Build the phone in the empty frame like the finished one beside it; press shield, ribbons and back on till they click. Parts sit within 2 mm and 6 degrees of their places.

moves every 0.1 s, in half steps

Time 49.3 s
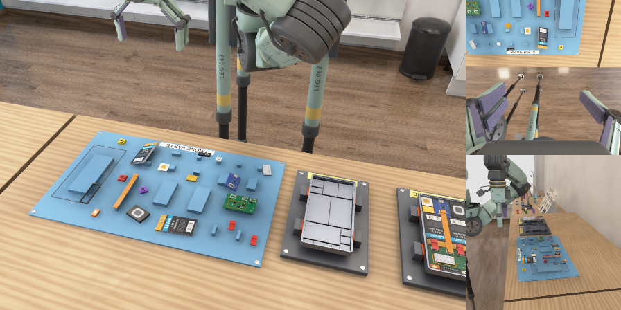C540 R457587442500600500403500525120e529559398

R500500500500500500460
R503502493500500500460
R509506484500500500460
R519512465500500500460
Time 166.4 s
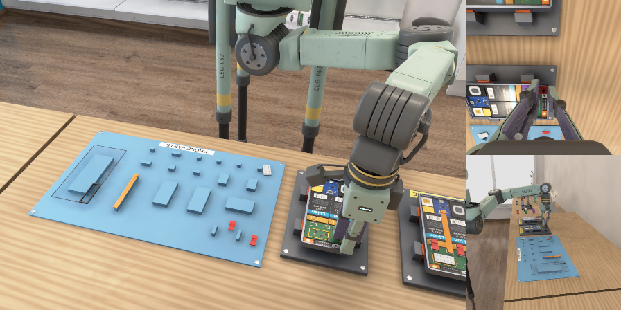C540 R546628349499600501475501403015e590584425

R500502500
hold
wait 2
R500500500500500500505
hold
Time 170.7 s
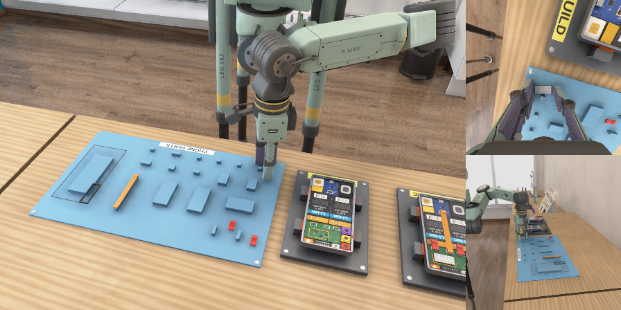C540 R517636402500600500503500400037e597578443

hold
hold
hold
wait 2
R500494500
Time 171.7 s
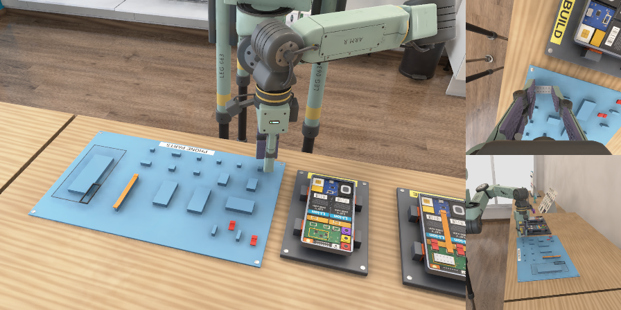C540 R517629401500600500504500400030e597575443

R528462429500454500500e484464499
R534480417500438500500e487484486
R532494422500432500500e491504475
R531502424500428500500e489500478
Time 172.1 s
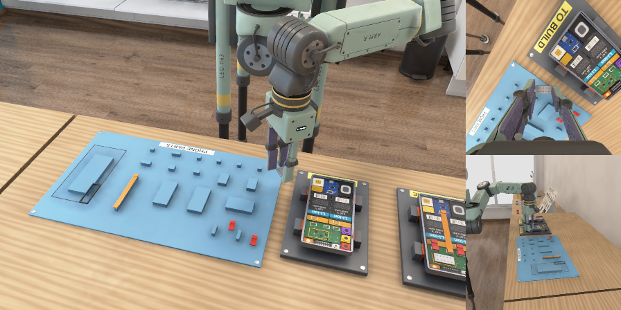C540 R524624385499600500543501410030e594572441

R530502428500430498500e486490481
R530500428498428498500e490508471
R529500426498428498500e489512468
R531502424498432500500
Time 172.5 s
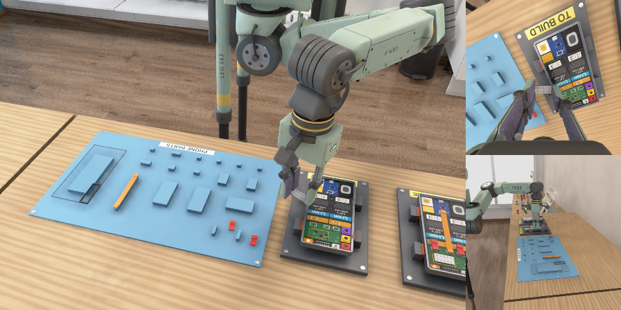C540 R530624370500600500582500443030e592573435

R529502424498440500500
R525506435498456498500
R520512449500472498500
R512514471
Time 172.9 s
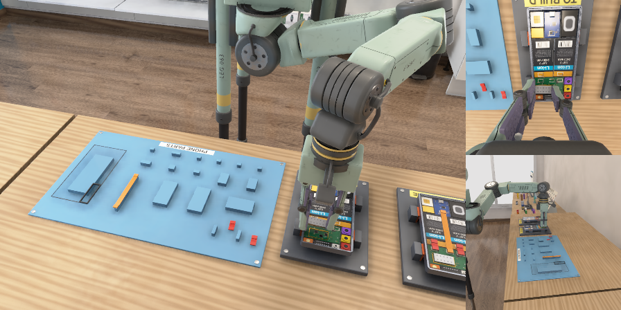C540 R535625357500600500596500473030e588572429

R506514489498496500500
R500512500
R500508500
R500504500
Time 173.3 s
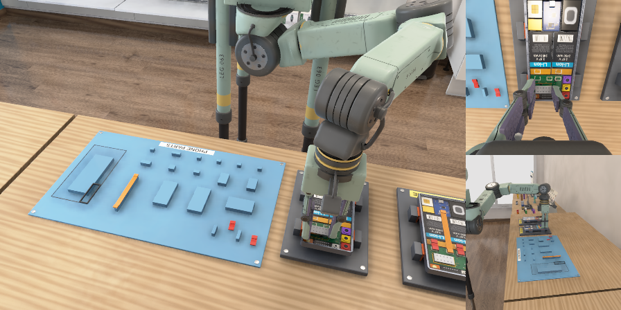C540 R536628355500600500597500475030e588573429

hold
hold
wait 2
R500500500500500500505
hold
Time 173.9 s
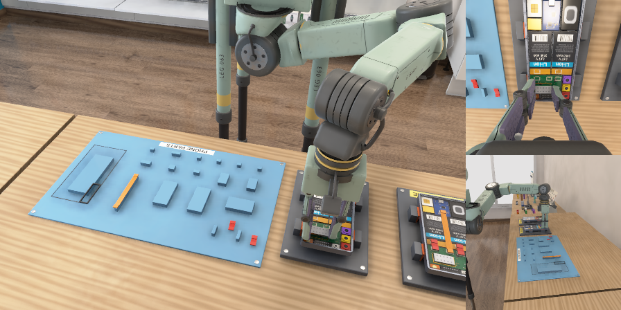C540 R536628355500600500597500475030e588573429

hold
hold
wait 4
R498500500500500500465
hold
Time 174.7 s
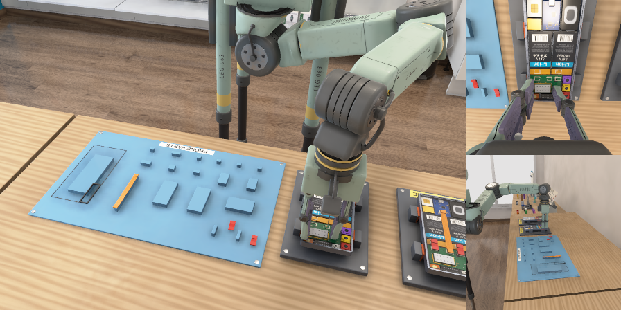C540 R536628355500600500597500475033e588573429

R496500501
R497498503
R497498503
R498500502502500500500
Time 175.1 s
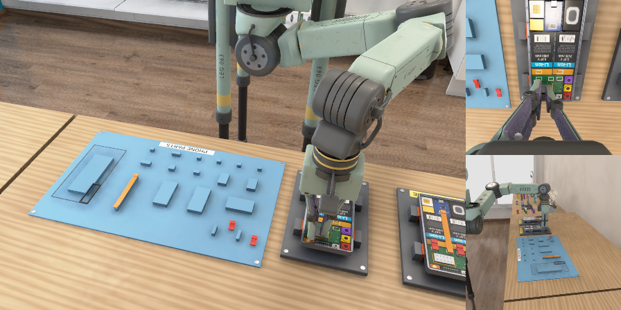C540 R535628356500600500597500475002e588573429

R498504500
R500506500
R500508500
R500510500
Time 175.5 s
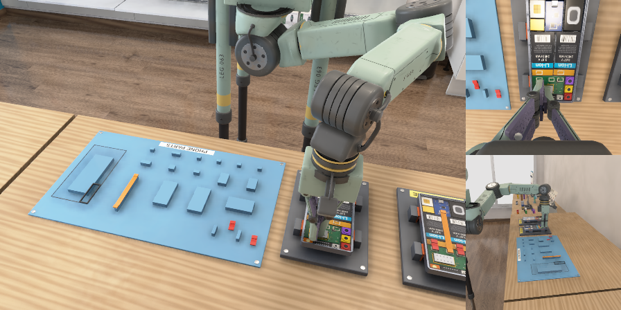C540 R535629356500600500597500475000e588573429

hold
hold
hold
R500508500
R500512500
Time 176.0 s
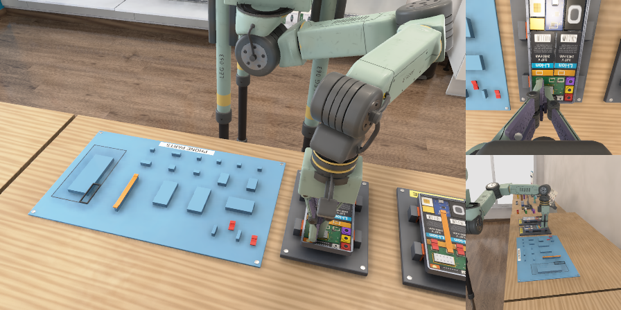C540 R535629356500600500597500475000e588574428

R500516500
R500520500
R500522500
R500526500
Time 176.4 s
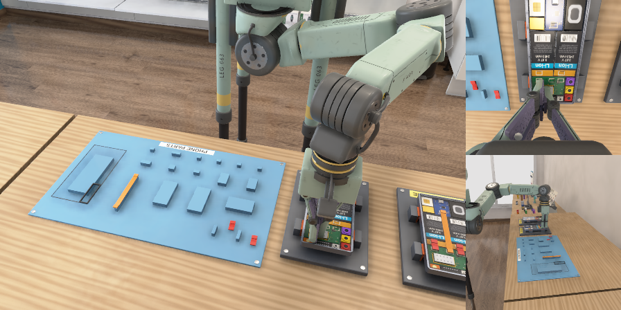C540 R535630356500600500597500475000e588574428

hold
hold
R500520500
R500514500
R500508500
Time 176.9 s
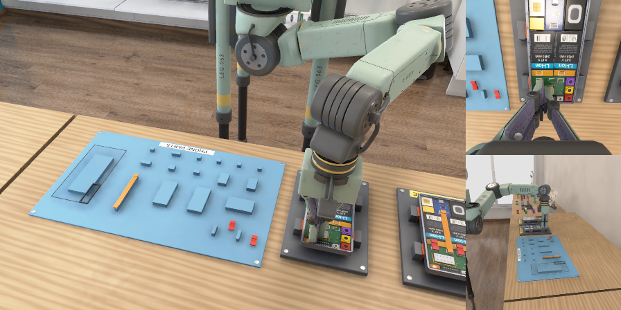C540 R535630356500600500597500475000e588574428

R500502500
hold
R500502500
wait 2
R498490500
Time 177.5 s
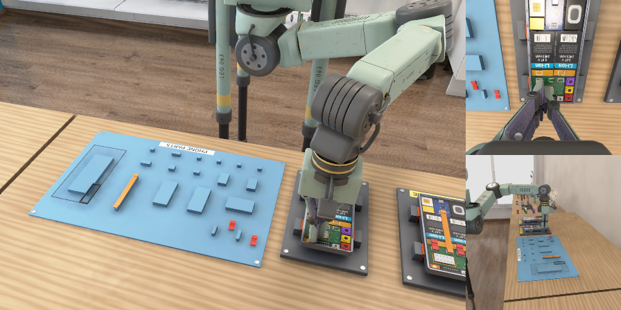C540 R535629356500600500597500475000e588574428

R494480501500504500522
R477474505500516500500
R459476511500530500500
R446484514500550500500
